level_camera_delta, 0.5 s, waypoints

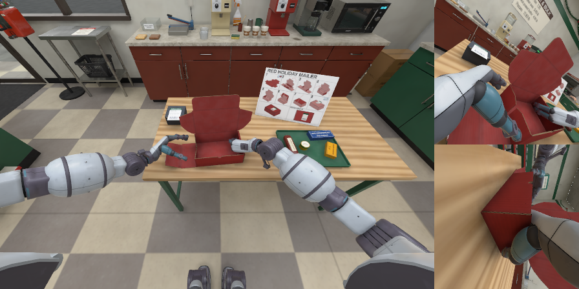R 122 688 555, 1 61 79, -100 2 0, 3, tips 19 44 152, 31 67 152, 7 69 154. L -172 638 481, 94 34 9, 9 0 -100, 119, tips 22 12 152, 30 -127 154, 6 -128 154. Base. Head 0 52. Camera 716, 0 79 62, 100 0 0

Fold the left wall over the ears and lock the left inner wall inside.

R499508500501500500497t506534485i498484492m500487494 L437496495507506521465t500480501i500516500m500521500 B500500500
